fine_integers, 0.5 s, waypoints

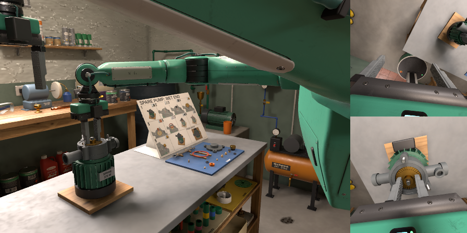R 753 -129 1021, 0 1 -100, -29 -96 -1, 30. L 657 194 1225, 0 0 -100, 0 -100 0, 110. Base. Camera 228 518 1265, 33 -92 -21, -94 -34 -1
75336,-12921,102140,-30999,4664,37,2976,65738,19360,122489,-31415,-12,34,11000,0,0,0

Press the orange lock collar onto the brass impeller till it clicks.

74963,-13299,105744,-30907,4647,-43,2976,65746,19317,122489,-31382,-16,28,11000,-11,-7,6
